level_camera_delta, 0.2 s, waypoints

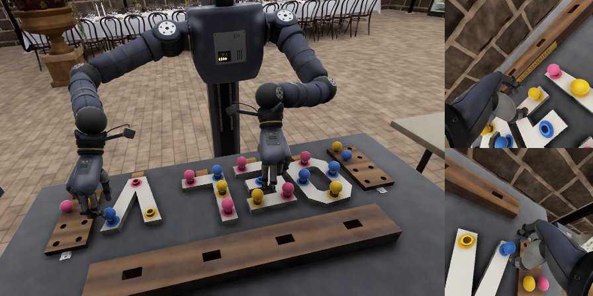R -344 468 438, 0 100 0, -8 0 -100, 39, tips 15 20 124, 24 74 126, 6 74 125, -10 41 60, -22 40 54. L 94 454 499, 1 100 -1, 0 1 100, 39, tips 15 -20 124, 24 -74 125, 6 -74 125, -10 -40 60, -22 -40 54. Base. Camera 553, -3 57 82, 100 6 0

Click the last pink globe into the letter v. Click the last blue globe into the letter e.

R477484508500497500501t500500501i499500500m500501500r500500504l500500502 L544495525501504501501t500500500i500500500m500499500r500501503l500501502 B500500500
